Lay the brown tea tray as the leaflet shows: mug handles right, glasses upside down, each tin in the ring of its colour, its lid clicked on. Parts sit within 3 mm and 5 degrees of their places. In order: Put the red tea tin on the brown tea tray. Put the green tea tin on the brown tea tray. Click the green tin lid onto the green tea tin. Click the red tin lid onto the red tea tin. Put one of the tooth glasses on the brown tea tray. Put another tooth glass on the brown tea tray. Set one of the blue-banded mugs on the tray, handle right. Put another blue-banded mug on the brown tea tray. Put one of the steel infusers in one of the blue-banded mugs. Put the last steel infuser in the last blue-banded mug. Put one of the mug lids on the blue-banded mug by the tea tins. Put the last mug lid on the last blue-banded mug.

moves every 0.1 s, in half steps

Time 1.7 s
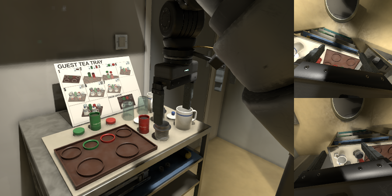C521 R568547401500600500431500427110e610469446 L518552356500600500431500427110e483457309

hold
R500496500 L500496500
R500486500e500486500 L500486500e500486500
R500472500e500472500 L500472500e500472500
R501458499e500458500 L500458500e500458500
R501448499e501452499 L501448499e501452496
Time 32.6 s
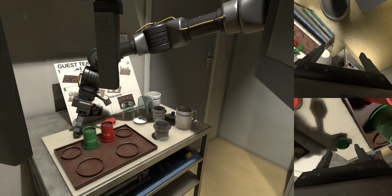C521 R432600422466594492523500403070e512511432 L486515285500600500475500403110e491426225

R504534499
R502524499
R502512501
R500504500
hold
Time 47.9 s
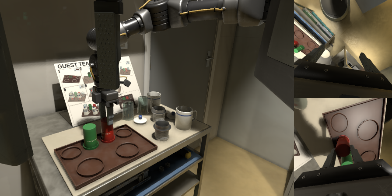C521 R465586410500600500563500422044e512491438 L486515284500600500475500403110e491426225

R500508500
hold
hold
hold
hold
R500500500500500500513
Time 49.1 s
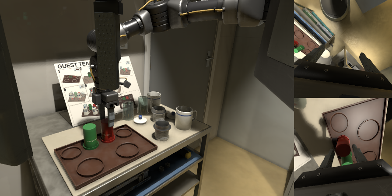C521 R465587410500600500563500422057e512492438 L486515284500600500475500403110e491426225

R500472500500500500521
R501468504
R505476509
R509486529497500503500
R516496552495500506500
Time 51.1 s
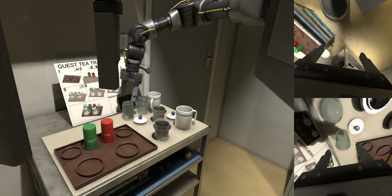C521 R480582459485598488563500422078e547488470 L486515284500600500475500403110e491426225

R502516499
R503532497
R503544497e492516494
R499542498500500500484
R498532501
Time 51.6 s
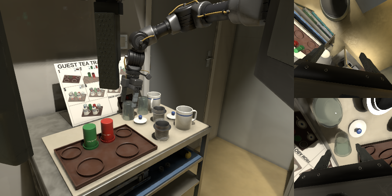C521 R481590459485598487563500422078e546491469 L486515285500600500475500403110e491426225

R500522500
R502510499
hold
R500500500
R500500500500500500479
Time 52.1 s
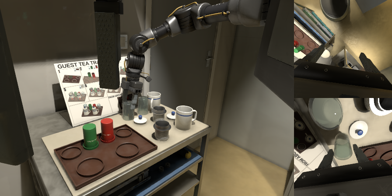C521 R481592459485598488563500422055e545493469 L486515285500600500475500403110e491426225

hold
hold
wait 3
R500490500
R500478500
R498458501
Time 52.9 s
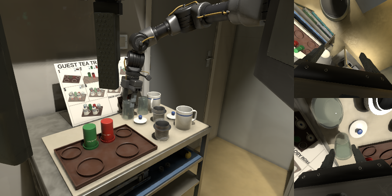C521 R481589459485598488563500422053e545492469 L486515285500600500475500403110e491426225

R499444498
R494432487
R485428473
R469428447
R454430424
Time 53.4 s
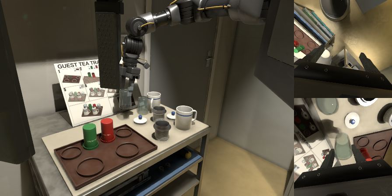C521 R478575454484598488563500422053e545484470 L486515285500600500475500403110e491426225

R444440406e443466465 Le501500502
R440452401e435472457
R442470401e433480452
R442486401
R441494403
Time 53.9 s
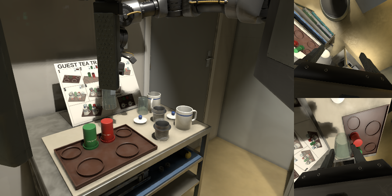C521 R462564428485598488563500422053e529479459 L486515284500600500475500403110e491426225

R440498401
R440498401
R442500399
R442498399
R442500401e440500414
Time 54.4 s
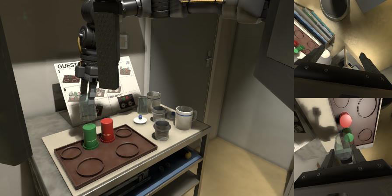C521 R447564404485598487563500422053e512480440 L486515284500600500475500403110e491426225

R444500406
R448504413
R460522433
R474544458
R488572481
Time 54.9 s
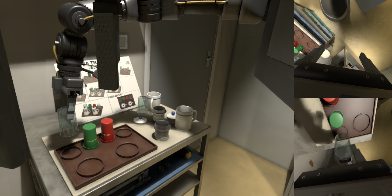C521 R437571387485598488563500422053e502484420 L486515284500600500475500403110e491426225

R497586497
R503576503
R502552501
R500524500
hold
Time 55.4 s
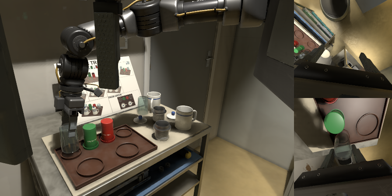C521 R437584387485598487563500422053e501494416 L486515285500600500475500403110e491426225

hold
hold
hold
hold
R499508498
R501518498
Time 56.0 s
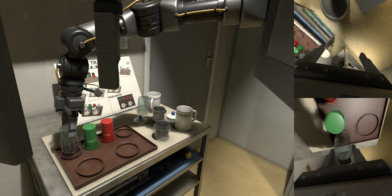C521 R437585387485598488563500422053e501495416 L486515285500600500475500403110e491426225

R501524498
R500522500
R500518500
R500514500
hold
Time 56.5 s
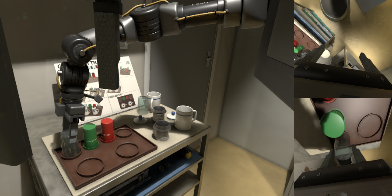C521 R437590387485598487563500422053e501498414 L486515285500600500475500403110e491426225

hold
hold
hold
R500502500500500500512
hold
hold
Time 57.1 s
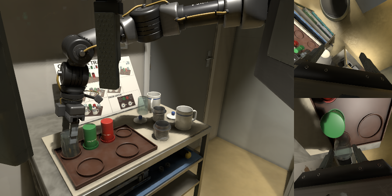C521 R437590387485598487563500422058e501498414 L486515285500600500475500403110e491426225

hold
hold
hold
R500490500
R500480500
R500464500e499470511
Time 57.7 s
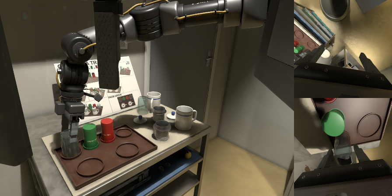C521 R437588387485598488563500422065e501497415 L486515284500600500475500403110e491426225

R502454499500500500513
R503452503
R507460510
R520478530
R535492552501500498500
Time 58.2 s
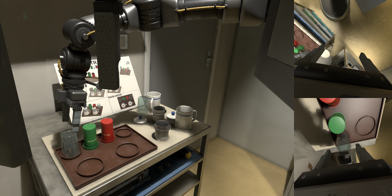C521 R440579390485598488563500422078e502490420 L486515284500600500475500403110e491426225

R553500578503500495500
R564502593505500494500
R571504602505500494500e550486589
R571504602505500494500
R569502600503500495500
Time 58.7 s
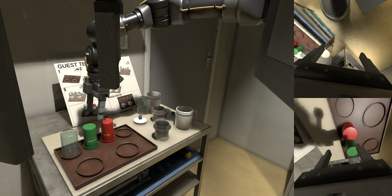C521 R455580413489599492563501422078e513488441 L486515285500600500475500403110e491426225

R571504602505500494500
R571504602505500494500
R571504602504500493500
R569502602e558488560
R569502602505500494500
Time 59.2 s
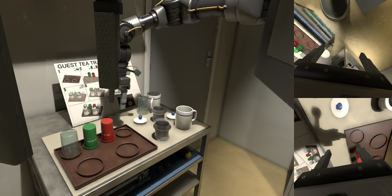C521 R473580438493600494563500422078e529486458 L486515285500600500475500403110e491426225

R570502600505500494500
R570504600505500494500
R571504602505500494500
R571504602505500494500
R568504598505500494500
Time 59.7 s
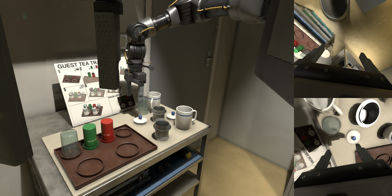C521 R490581463497600498563500422078e544485469 L486515285500600500475500403110e490426225

R561502590505502494500e549490523
R546502567
R531500545
R515500521
hold
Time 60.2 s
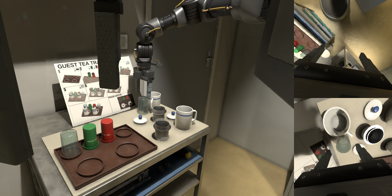C521 R499582476499600499563500422078e553484473 L486515285500600500475500403110e490426225

hold
R499516498
R499534496
R501546496
R499542498500500500484
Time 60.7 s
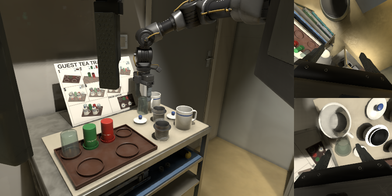C521 R498587475500600500563500422078e552487473 L486515284500600500475500403110e490426225

R500532500
R500522500
hold
hold
hold
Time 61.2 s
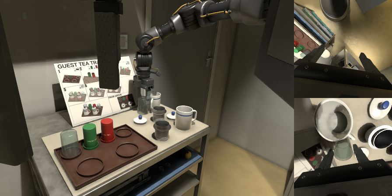C521 R498592475500600500563500422062e550490472 L486515284500600500475500403110e490426225

R500500500500500500479
hold
hold
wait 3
R500486500
R500466500
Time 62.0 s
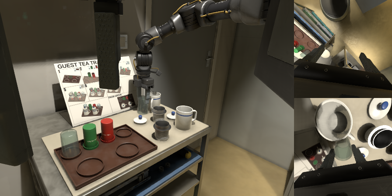C521 R498591475500600500563500422053e551489472 L486515285500600500475500403110e490426225

R500434500
R500408500
R499398498e517442507
R499410496
R496440487
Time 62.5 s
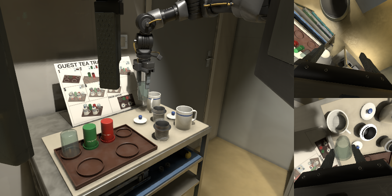C521 R498570475499600500562500422053e555479474 L486515284500600500475500403110e490426225

R492470473
R482500447
R472514423
R467526406
R464530398
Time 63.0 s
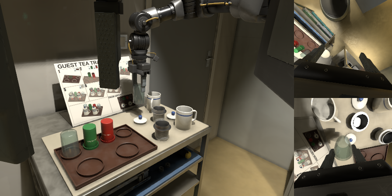C521 R493571461500600500562500422053e549479471 L486515285500600500475500403110e490426225

R464532398e439514466
R464532398
R464532398
R467532399
R468532401
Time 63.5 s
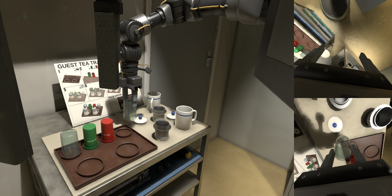C521 R484580434500600500562500422053e533484462 L486515285500600500475500403110e491426225

R468530409
R474524430
R485514457e470504471
R494506479e483500484
hold
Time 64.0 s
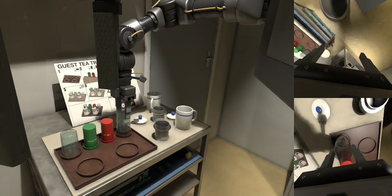C521 R479585421500600500562500422053e523488453 L486515284500600500475500403110e491426225

hold
hold
hold
R499508498
R501516498
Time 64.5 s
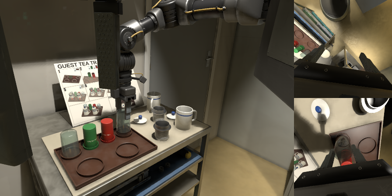C521 R479586421500600500563500422053e523488453 L486515284500600500475500403110e491426225

R502522499
R501520502
R500518500
R500512500
hold
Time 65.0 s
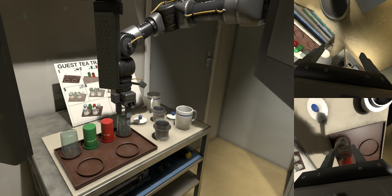C521 R479590421500600500563500422053e523491452 L486515285500600500475500403110e491426225

R500500500
hold
hold
R500500500500500500512
hold
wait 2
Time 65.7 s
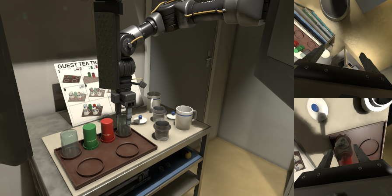C521 R479590421500600500563500422065e523492452 L486515284500600500475500403110e491426225

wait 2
R502484499
R500468500
R500454500
R502454501500500500533
R508466512
